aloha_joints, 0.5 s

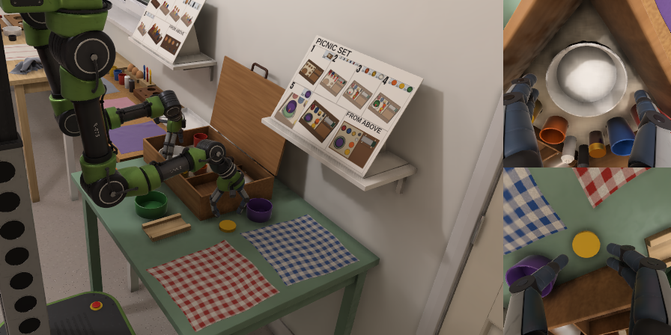R joints -6 -1 99 -18 -62 -151, 521 -210 72, 0 0 -100, -94 34 0, 56, tips 0 -36 145, 12 36 147, -12 36 147. L joints -3 4 94 -31 -71 -129, 540 254 75, 0 1 -100, 71 71 1, 126, tips 0 80 143, 12 -78 144, -12 -79 144. Torso joints 678. Base. Camera -219 -1369 1027, 50 71 -49, 84 -53 9
[-0.048, 0.072, 1.636, -0.539, -1.244, -2.258, 1.00, 0.000, 0.080, 0.143, 0.012, -0.078, 0.144, -0.012, -0.079, 0.144, -0.097, -0.018, 1.731, -0.322, -1.088, -2.641, 0.44, 0.000, -0.036, 0.145, 0.012, 0.036, 0.147, -0.012, 0.036, 0.147, 0.678, 0.000, 0.000, 0.000]

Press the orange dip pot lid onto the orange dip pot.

[-0.048, 0.077, 1.694, -0.528, -1.300, -2.293, 1.00, 0.000, 0.080, 0.142, 0.012, -0.079, 0.144, -0.012, -0.079, 0.144, -0.097, -0.018, 1.731, -0.322, -1.088, -2.641, 0.45, 0.000, -0.037, 0.145, 0.012, 0.037, 0.147, -0.012, 0.037, 0.147, 0.678, 0.000, 0.000, 0.000]
